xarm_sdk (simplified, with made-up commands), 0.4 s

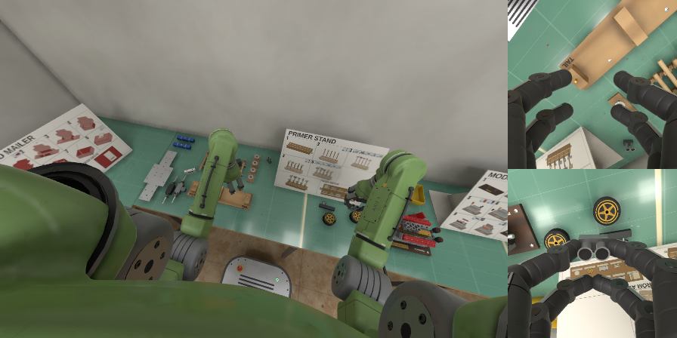R 437 -288 200, 0 0 -100, 19 98 0, 19, tips 18 -16 147, 18 19 147, -18 6 143, -18 -6 143. L 401 189 191, 0 0 -100, 71 71 0, 37, tips 18 26 146, 18 -27 147, -18 -27 147, -18 27 146. Base. Camera 98 17 855, 50 13 -85, 26 -97 0
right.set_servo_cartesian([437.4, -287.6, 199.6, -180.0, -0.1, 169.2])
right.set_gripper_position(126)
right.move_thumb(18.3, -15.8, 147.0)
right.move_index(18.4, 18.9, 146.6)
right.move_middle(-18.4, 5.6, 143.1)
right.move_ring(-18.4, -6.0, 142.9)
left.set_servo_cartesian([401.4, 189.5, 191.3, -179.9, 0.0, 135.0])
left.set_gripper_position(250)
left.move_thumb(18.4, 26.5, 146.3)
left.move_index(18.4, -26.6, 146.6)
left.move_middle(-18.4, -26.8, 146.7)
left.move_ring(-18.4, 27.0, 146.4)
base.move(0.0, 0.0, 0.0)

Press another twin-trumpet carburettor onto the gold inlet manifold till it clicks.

right.set_servo_cartesian([437.0, -359.1, 208.1, -179.8, 0.1, 145.4])
right.set_gripper_position(26)
right.move_thumb(18.3, -3.3, 142.0)
right.move_index(18.4, 0.5, 139.7)
right.move_middle(-18.4, -0.4, 140.1)
right.move_ring(-18.4, -0.6, 139.9)
left.set_servo_cartesian([401.5, 189.4, 191.2, -179.8, 0.0, 135.0])
left.move_thumb(18.4, 26.6, 146.2)
left.move_index(18.4, -26.5, 146.5)
left.move_ring(-18.4, 26.5, 146.8)
base.move(0.0, -0.1, 0.0)
